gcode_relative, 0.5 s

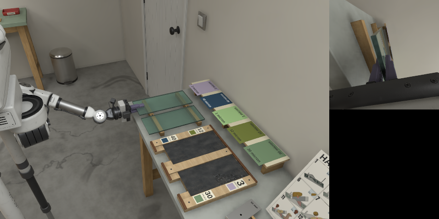R 724 255 872, 100 3 -1, 1 0 100, 8. Base. Camera 415 -829 1732, 30 73 -62, 93 -37 1

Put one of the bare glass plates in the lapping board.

G91 G1 X-1.2 Y-102.1 Z0.9 A0.0 B0.0 C0.0 S0.3
